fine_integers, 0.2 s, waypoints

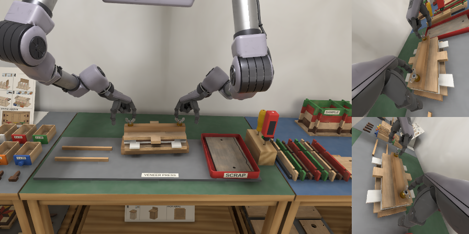R 189 -122 1001, 0 0 -100, 44 90 0, 51, tips 15 2 124, 25 91 126, 5 43 75, -11 40 66, -27 38 59. L 135 139 1001, 0 0 -100, -75 66 0, 51, tips 15 -1 124, 25 -91 125, 5 -44 74, -11 -40 66, -27 -38 60. Base. Camera -768 -128 1467, 90 5 -44, 8 -100 5
18924,-12211,100112,7160,30537,-20,5067,1523,156,12447,2454,9125,12582,500,4323,7480,-1135,4045,6558,-2708,3772,5901,13541,13942,100076,-13003,28581,-31,5112,1519,-148,12448,2456,-9139,12549,500,-4382,7427,-1131,-4006,6588,-2711,-3794,5961,0,0,0

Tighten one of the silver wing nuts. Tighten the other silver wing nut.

18981,-12274,100099,7206,30551,-8,5064,1535,142,12444,2440,9119,12584,500,4358,7439,-1152,4043,6569,-2723,3761,5884,13524,13925,100053,-13058,28580,-37,5121,1528,-170,12427,2489,-9130,12553,500,-4378,7400,-1155,-4037,6514,-2744,-3808,5919,8,21,1
